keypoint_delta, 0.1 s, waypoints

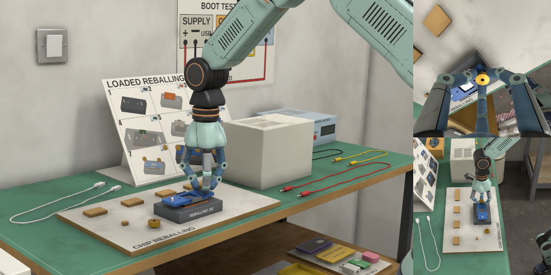R 3 379 1211, 0 100 0, 92 0 -40, 22, tips 0 -18 146, 17 9 146, -17 9 147. Camera 445, 0 22 98, 100 -2 0

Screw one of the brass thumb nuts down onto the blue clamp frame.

R500500501497499502505499497t500496500i502501500m497502500
